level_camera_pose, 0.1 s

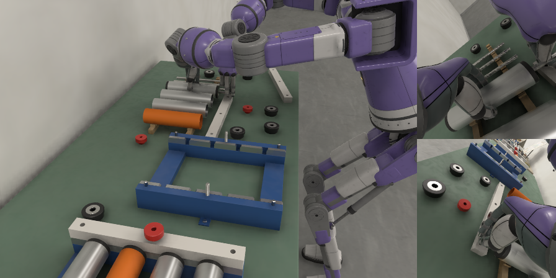R 85 500 1180, 0 100 0, -23 0 -97, 5, tips 15 35 125, 24 55 126, 7 56 125, -10 42 56. L -53 500 1212, 0 100 0, -23 0 -97, 42, tips 15 -17 125, 20 -74 125, 4 -74 126, -13 -74 122. Base. Camera 1345, 0 51 86, 100 -1 0
R521625545500600500477500403005t500500500i500500500m500500500r500500500 L487625553500600500477500403042t500500500i500500500m500500500r500500500 B500500500

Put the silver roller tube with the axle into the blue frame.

R519625545499600500477500403000t502516495i498491497m499493497 L487625553500600500477500403027t500476495i501511498m500508498r501503499
